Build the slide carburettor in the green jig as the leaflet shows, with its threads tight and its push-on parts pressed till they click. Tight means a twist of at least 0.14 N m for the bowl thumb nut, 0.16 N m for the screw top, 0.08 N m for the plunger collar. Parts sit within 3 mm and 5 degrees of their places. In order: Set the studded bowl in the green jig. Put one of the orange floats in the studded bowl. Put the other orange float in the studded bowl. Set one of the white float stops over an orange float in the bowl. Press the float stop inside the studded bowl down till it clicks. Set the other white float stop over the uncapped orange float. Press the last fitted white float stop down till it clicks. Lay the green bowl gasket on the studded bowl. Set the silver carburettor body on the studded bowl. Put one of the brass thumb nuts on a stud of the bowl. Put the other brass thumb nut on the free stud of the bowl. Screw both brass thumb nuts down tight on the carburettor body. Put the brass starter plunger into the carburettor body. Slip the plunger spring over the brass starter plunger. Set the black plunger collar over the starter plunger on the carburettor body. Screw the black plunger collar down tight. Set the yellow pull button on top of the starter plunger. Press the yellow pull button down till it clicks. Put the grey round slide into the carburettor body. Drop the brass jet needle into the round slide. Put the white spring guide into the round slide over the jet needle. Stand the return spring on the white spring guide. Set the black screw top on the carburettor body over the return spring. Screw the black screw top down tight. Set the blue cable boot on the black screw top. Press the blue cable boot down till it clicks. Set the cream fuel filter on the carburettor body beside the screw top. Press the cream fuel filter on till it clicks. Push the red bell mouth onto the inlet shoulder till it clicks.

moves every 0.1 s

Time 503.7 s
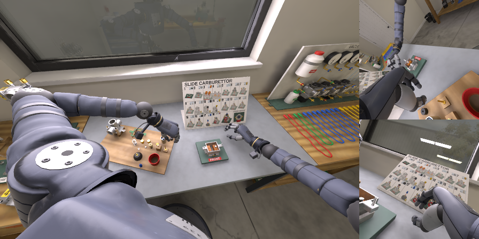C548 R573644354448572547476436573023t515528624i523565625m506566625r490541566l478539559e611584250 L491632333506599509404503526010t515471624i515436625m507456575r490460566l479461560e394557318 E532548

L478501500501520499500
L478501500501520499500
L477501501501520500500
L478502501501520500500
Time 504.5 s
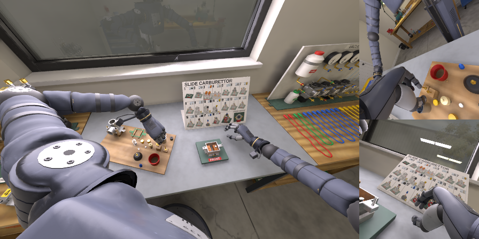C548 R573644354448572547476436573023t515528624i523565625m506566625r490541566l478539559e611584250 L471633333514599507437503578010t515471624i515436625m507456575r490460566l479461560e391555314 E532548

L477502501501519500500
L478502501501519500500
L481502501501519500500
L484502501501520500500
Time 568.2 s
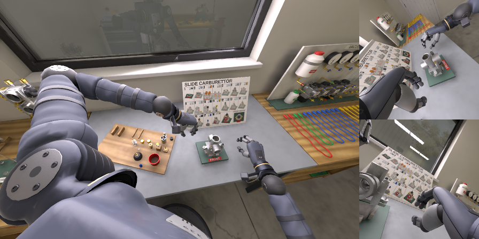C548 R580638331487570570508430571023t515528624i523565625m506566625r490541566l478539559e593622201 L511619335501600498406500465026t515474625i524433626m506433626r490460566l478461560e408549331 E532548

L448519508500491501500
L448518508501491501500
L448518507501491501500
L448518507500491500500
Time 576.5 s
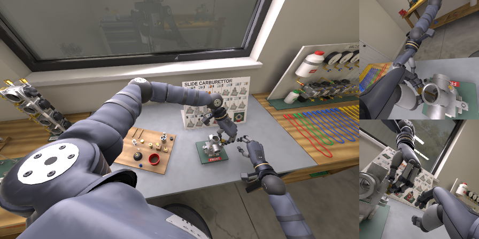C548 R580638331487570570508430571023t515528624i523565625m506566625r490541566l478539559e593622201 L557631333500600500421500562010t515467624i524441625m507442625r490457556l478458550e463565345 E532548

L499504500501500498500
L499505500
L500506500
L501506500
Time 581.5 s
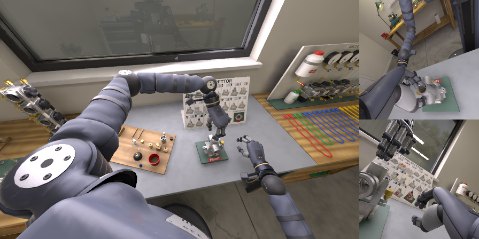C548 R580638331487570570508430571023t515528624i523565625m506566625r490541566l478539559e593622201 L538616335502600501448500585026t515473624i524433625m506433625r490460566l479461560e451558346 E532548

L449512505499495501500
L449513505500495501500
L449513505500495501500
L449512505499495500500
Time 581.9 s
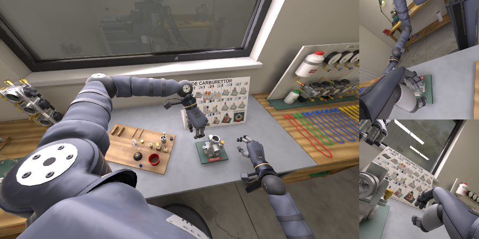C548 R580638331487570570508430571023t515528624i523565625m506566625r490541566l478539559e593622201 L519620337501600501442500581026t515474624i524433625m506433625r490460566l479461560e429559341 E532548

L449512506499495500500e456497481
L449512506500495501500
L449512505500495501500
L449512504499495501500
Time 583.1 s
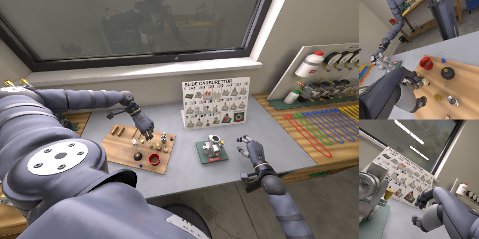C548 R580638331487570570508430571023t515528624i523565625m506566625r490541566l478539559e593622201 L454636343500600500425500566026t515474624i524433625m506433625r490460566l479461560e389553312 E532548

L482516502
L493515501
L499509500500500500500
L500503500
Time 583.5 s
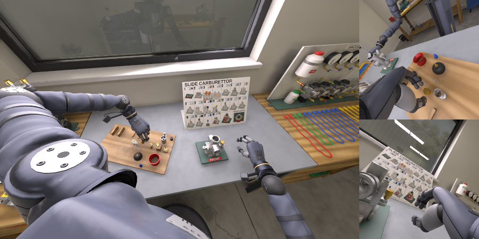C548 R580638331487570570508430571023t515528624i523565625m506566625r490541566l478539559e593622201 L447643344500600500424500565026t515474624i524433625m506433625r490460566l479461560e389553312 E532548

hold
hold
L498505497
L497510494
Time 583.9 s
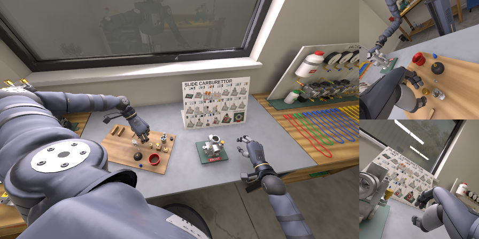C548 R580638331487570570508430571023t515528624i523565625m506566625r490541566l478539559e593622201 L447644343500600500424500565026t515474624i524433625m506433625r490460566l479461560e389553312 E532548

L497512495
L499510498
L500506499
L500502500
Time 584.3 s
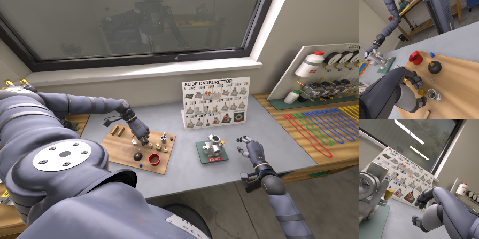C548 R580638331487570570508430571023t515528624i523565625m506566625r490541566l478539559e593622201 L446648342500600500424500565026t515474624i524433625m506433625r490460566l479461560e389554312 E532548

hold
L500500500
Lt500496500i500503500m500504500
Lt500495500i500504500
Lt500495500m500504500
Lt500496500i500504500m500505500
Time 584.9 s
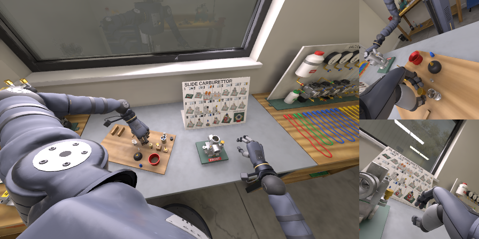C548 R580638331487570570508430571023t515528624i523565625m506566625r490541566l478539559e593622201 L446648342500600500424500565019t515470624i524435625m506436625r490460566l479461560e389554312 E532548

Lt500496500i500504500
Lt500496500i500504500m500505500
Lt500501500i500504500m500499500
Li500504500
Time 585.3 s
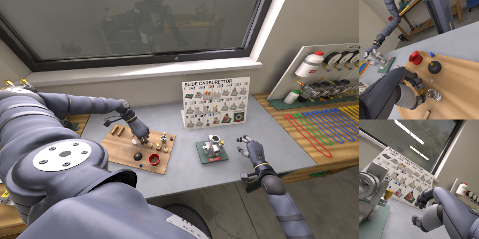C548 R580638331487570570508430571023t515528624i523565625m506566625r490541566l478539559e593622201 L446648342500600500424500565013t515468625i524440625m506439626r490460566l479461560e389554313 E532548

Lt500497499i499500500m500502499
Lt501490497i499501499m500505498r500500499l500499499
Lt501486497i499502499m500507498r500500497l501500497
Lt501487496i499505498
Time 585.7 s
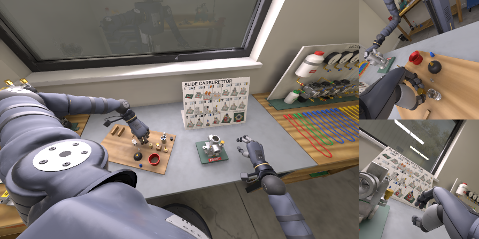C548 R580638331487570570508430571023t515528624i523565625m506566625r490541566l478539559e593622201 L446648342500600500424500565012t515467624i524440625m506439625r490460566l479461559e389554312 E532548

Lt501487496i499506498m499507497r500500497l501500497
Lm499508497r500500497l501500497
Lt500488496r500500497
Lt500487496i499506498r500500497l500500498
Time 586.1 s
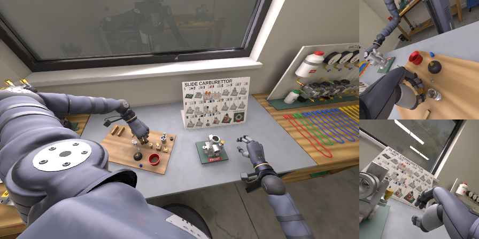C548 R580638331487570570508430571023t515528624i523565625m506566625r490541566l478539559e593622201 L446648342500600500424500565011t516466624i524440625m506439625r490460561l480461555e389554312 E532548

Lr500500497l500500498
L500498500m500508497l500500498
L500491500t500486496i499506498r500499498l500499498
L502483500m500509496
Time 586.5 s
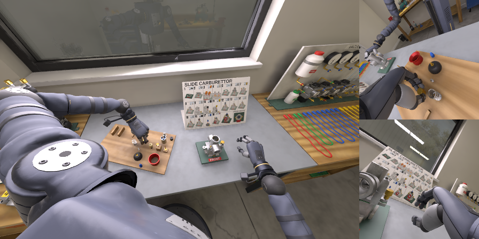C548 R580638331487570570508430571023t515528624i523565625m506566625r490541566l478539559e593622201 L446646342500600500424500565011t515466624i524441625m506439626r491460558l479461553e389554312 E532548

L508477501500499500500t500485495r499499499
L514476501499496500500i499507498r499499499l500499499
L515482502499490500500
L515490502500485500500r500499499l500499499
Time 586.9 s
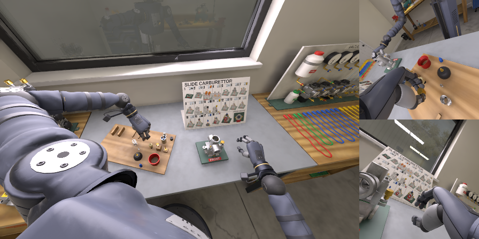C548 R580638331487570570508430571023t515528624i523565625m506566625r490541566l478539559e593622201 L451638343500600500420500559011t515466624i524441625m506439626r490459557l479459551e387552310 E532548

L519494502500482500500t500484495m499510496r500499499l500499499
L524495503500481500500
L526495503500481500500t501484494r500498499
L527495503500481500500
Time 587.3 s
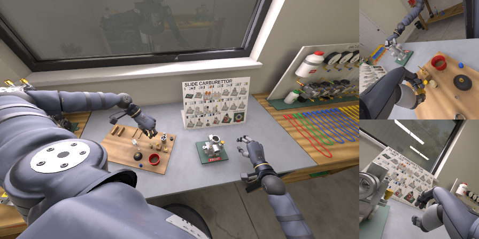C548 R580638331487570570508430571023t515528624i523565625m506566625r490541566l478539559e593622201 L460635344500600499407500536010t515466624i524441625m505439626r490458556l478458551e387552309 E532548

L526495504500481500500
L526495503501482500500
L526495503501482500500t500485495i498506498m500511495
L527494503500481500500
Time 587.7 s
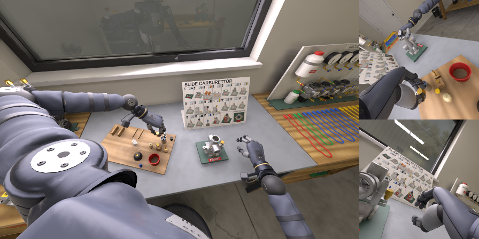C548 R580638331487570570508430571023t515528624i523565625m506566625r490541566l478539559e593622201 L471633346499600500400499509009t516465624i524443625m505439626r490457556l478458551e388552311 E532548

L526494502500481499500
L526495500500481499500
L526495499500481500500
L526495498500481500500
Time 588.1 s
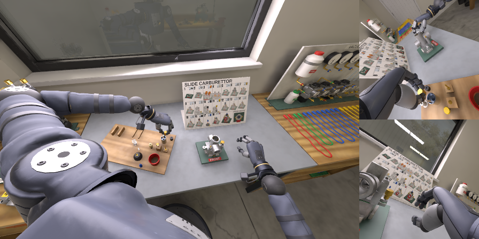C548 R580638331487570570508430571023t515528624i523565625m506566625r490541566l478539559e593622201 L482631346500600500402500482009t516465624i523443625m505439626r490457556l478458551e391554314 E532548

L526494498500481500500t498485495i499504498m500512494
L525495497500481500500e513504516
L525495496500481500500
L525494496500481500500
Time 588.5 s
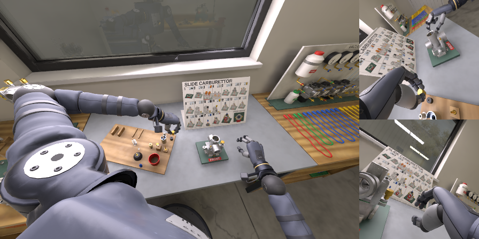C548 R580638331487570570508430571023t515528624i523565625m506566625r490541566l478539559e593622201 L493629345500600500410500456009t515465624i523443624m505439626r490457556l478458551e396556321 E532548

L525495494500480500500
L525495493500480500500
L525494492500481500500
L525495491500481500500
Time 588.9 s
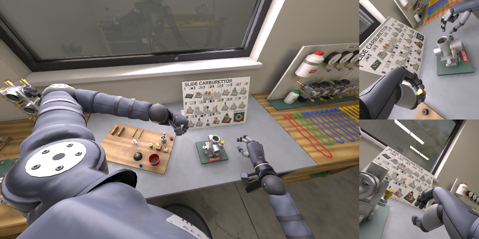C548 R580638331487570570508430571023t515528624i523565625m506566625r490541566l478539559e593622201 L503627342500600499424499435009t515465624i523443624m505439626r490457556l478458551e406561329 E532548

L525495490500481500500
L524495489500481500500
L524495489501481500500e543512520
L524495488500481500500
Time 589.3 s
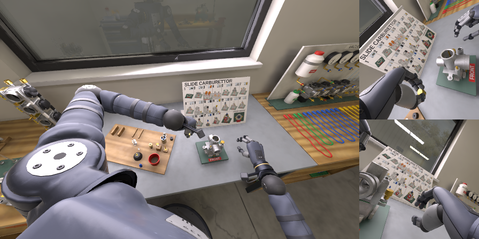C548 R580638331487570570508430571023t515528624i523565625m506566625r490541566l478539559e593622201 L514625337500600500447500415009t515465624i523443624m505439626r490457556l478458551e423567338 E532548

L524495488500481500500t498485495i499503500m501513494
L524495488500482501500
L523495489500482501500
L522495489500481500500
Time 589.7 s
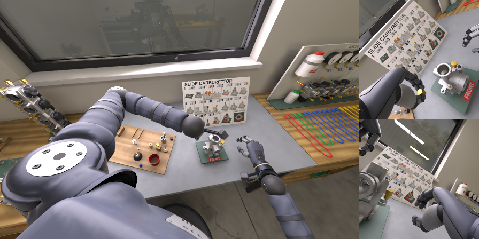C548 R580638331487570570508430571023t515528624i523565625m506566625r490541566l478539559e593622201 L523623333500600500469500405009t515466624i523444625m506439626r490457556l478458551e444573343 E532548

L518498490500481500500e543509501
L514502493500483500500e536501501
L512512494500489501500e529499500
L512520494e519505498
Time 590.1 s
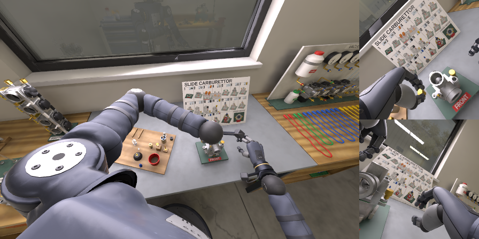C548 R580638331487570570508430571023t515528624i523565625m506566625r490541566l478539559e592622201 L531624329500600500495500400009t514466624i523444625m507439626r490457556l478458551e459575343 E532548

L507522496e509508497
L502517498
L500509500
hold
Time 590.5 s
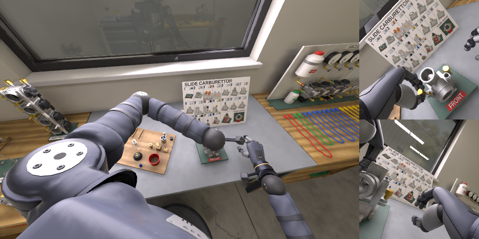C548 R580638331487570570508430571023t515528624i523565625m506566625r490541566l478539559e593622201 L533631328500600499496499400009t514466624i523444625m507439626r490457556l478458551e462578342 E532548

hold
Li500501499
hold
L500500500501500500500
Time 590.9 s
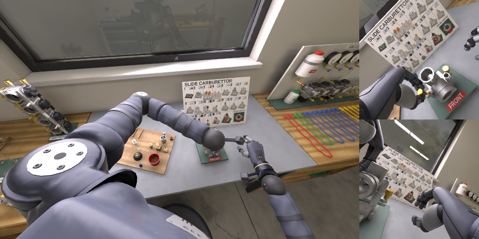C548 R580638331487570570508430571023t515528624i523565625m506566625r490541566l478539559e593622201 L533631328500600499496499400010t514466624i524444624m507439626r490457556l478458551e462578342 E532548

L501499499502500501500
L502499498
L503499499502500502500
L503500499502500502500
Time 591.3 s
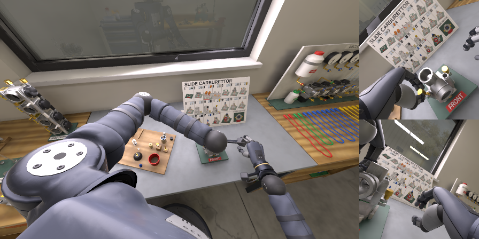C548 R580638331487570570508430571023t515528624i523565625m506566625r490541566l478539559e593622201 L534631328498600502496502400010t514466624i524444624m507439626r490457556l478458551e464578342 E532548

L502500499
L501500499501500501500
hold
hold
